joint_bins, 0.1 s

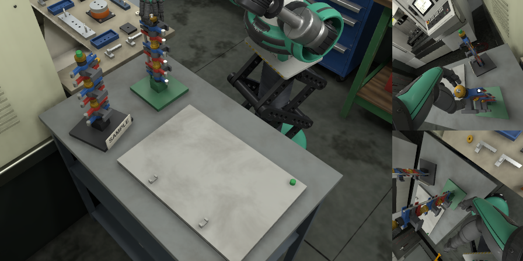R joints 0 77 30 119 122 -81 105, 403 -235 247, -2 99 -17, 40 -15 -90, 96, tips 15 -12 123, 21 106 124, 4 106 125, -13 107 122, -28 104 102. L joints 138 -10 -98 58 94 -107 98, 500 -92 338, -1 0 -100, -78 -62 0, 40, tips 15 -19 124, 24 -74 125, 6 -74 126, -10 -40 66, -22 -39 59. Torso joints 230. Base. Camera 918 925 1079, -31 -55 -77, -86 50 -1

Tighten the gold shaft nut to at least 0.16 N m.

128 128 128 128 128 128 128 255 128 128 128 128 128 128 128 128 128 128 128 128 128 128 128 128 128 128 128 128 128 128 106 128 128 128 128 128 128 128 128 128 128 128 128 128 128 128 128 128 128 128
